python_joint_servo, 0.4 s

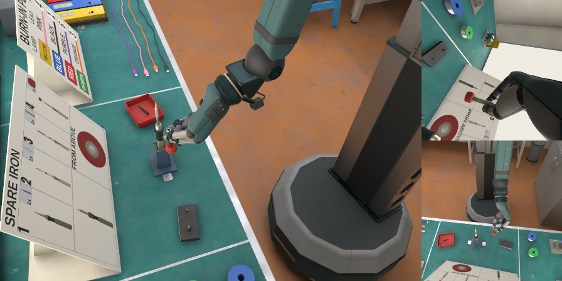R joints 3 66 100 -48 -67, 698 -64 233, 56 -59 -58, 72 69 -1, 0, tips 15 36 124, 16 56 125, 7 45 63. Torso joints 864. Camera 909 429 840, -34 -55 -76, -86 51 2
arm.servo_j([0.060, 1.145, 1.748, -0.829, -1.170])
arm.gripper.move(0.000)
arm.move_thumb(0.015, 0.036, 0.124)
arm.move_index(0.016, 0.056, 0.125)
arm.move_middle(0.007, 0.045, 0.063)
torso.move(0.864)

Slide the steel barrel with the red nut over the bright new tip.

arm.servo_j([0.168, 1.001, 1.842, -0.795, -1.169])
arm.move_thumb(0.015, 0.044, 0.121)
arm.move_index(0.017, 0.048, 0.122)
